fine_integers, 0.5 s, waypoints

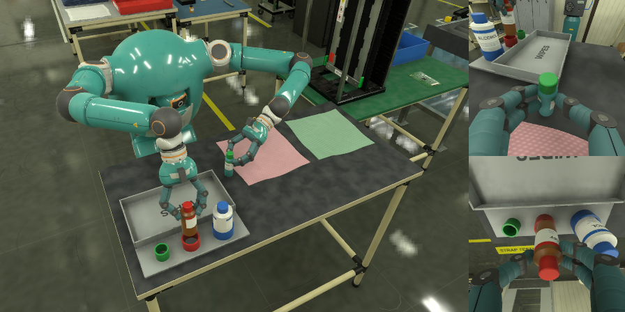R 719 -140 133, 33 0 -94, 0 100 0, 31, tips 0 -24 145, 12 24 147, -12 24 146. L 520 88 63, 24 -85 -47, -96 -26 -1, 18, tips 0 18 145, 12 -19 147, -12 -14 146. Base. Camera 1265 -288 798, -67 34 -66, 45 89 1
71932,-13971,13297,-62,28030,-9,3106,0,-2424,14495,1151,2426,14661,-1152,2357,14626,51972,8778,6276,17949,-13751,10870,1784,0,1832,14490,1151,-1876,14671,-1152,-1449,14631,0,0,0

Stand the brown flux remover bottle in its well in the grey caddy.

73145,-14360,13200,-75,27945,-34,1613,0,-647,13857,1152,1019,14262,-1152,1065,14251,51946,8783,6285,17946,-13757,10874,297,0,232,13890,1152,-76,13871,-1152,-349,14231,-1,0,0
